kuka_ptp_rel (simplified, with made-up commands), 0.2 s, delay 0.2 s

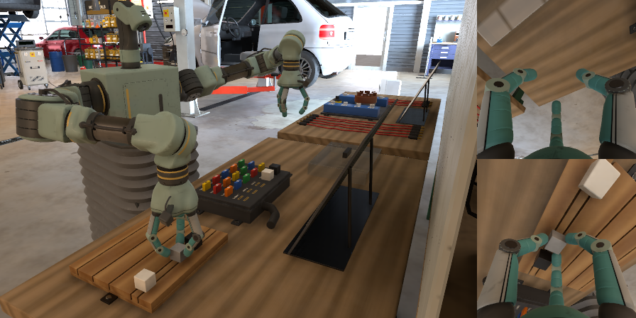R joints 98 35 -102 71 -113 103 -12, 603 -271 910, 0 0 -100, -97 -24 0, 33, tips 0 -24 146, 21 12 147, -21 12 147. L joints 131 78 -108 112 -125 136 -92, 360 441 1041, 0 0 -100, 24 -97 0, 71, tips 0 43 146, 37 -22 146, -37 -22 146. Torso joints 305. Base. Camera 1135 -645 1334, -65 68 -34, 72 69 -1

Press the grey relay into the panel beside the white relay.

R: PTP_REL {A1 -0.03, A2 0.01, A3 -0.01, A4 -0.05, A5 0.02, A6 -0.03, A7 -0.04}
R: GRIP(11.7)
R: SET_thumb({thumb_x 0.0, thumb_y 20.3, thumb_z -11.8})
R: SET_index({index_x -25.9, index_y -14.5, index_z -18.6})
R: SET_middle({middle_x 25.9, middle_y -14.4, middle_z -18.6})
L: GRIP(71.2)
